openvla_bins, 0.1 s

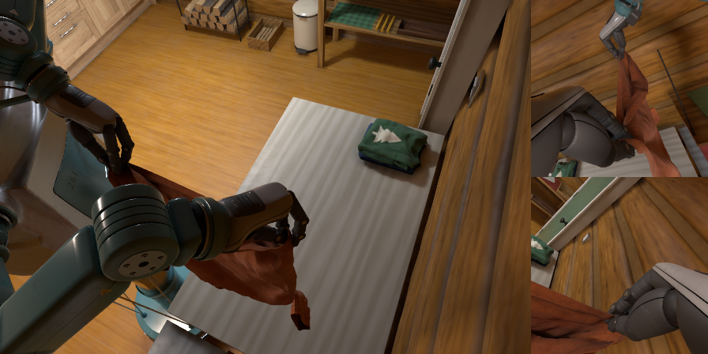R 26 80 487, 38 54 76, 77 -63 7, 0, tips 13 45 124, 22 47 125, 3 50 127. L -252 -22 591, 15 77 62, -97 -2 25, 0, tips 14 -39 125, 22 -50 126, 4 -47 126. Base. Camera 1223, -11 -55 -83

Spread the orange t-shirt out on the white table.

128 130 132 128 128 128 0 128 128 128 128 128 128 128 128 128 128 131 131 128 128 128 0 128 128 128 128 128 128 128 128 128 128 128 128
